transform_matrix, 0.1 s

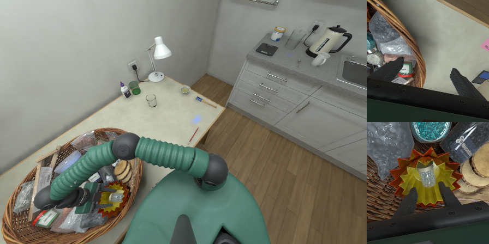R 361 186 111, -23 -21 -95, 68 -74 0, 51. L 345 456 273, 25 23 -94, -21 96 18, 110. Base. Camera 79 -49 844, 36 -41 -84, -75 -66 0
right matrix: 0.698 0.678 -0.232 0.361 0.645 -0.735 -0.208 0.186 -0.312 -0.004 -0.950 0.111; gripper: 0.051
left matrix: -0.945 -0.206 0.252 0.345 -0.148 0.962 0.229 0.456 -0.290 0.179 -0.940 0.273; gripper: 0.110
base: 0.000 0.000 0.000

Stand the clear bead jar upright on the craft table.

right matrix: 0.705 0.672 -0.229 0.361 0.641 -0.741 -0.202 0.184 -0.305 -0.004 -0.952 0.081
